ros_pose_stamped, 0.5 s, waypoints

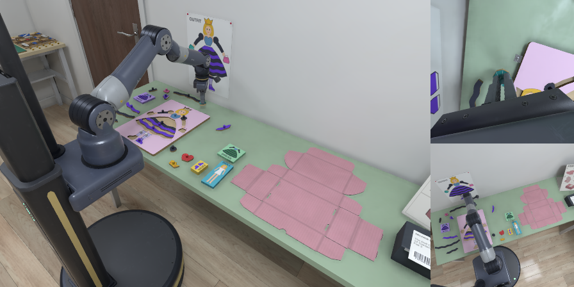R 683 55 60, 1 -1 -100, -83 -55 0, 10. Base. Camera -288 -776 763, 63 48 -61, 62 -79 2
pose: {position: {x: 0.6830, y: 0.0552, z: 0.0598}, orientation: {x: 0.880, y: -0.474, z: 0.005, w: 0.002}}
gripper: {position: 0.0104}
base: {forward: 0.0000, left: 0.0000, turn_left: 0.000}

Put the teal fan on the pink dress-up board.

pose: {position: {x: 0.6301, y: 0.0974, z: 0.0730}, orientation: {x: 0.660, y: -0.751, z: -0.003, w: 0.003}}
gripper: {position: 0.0000}
base: {forward: -0.0001, left: 0.0000, turn_left: 0.000}
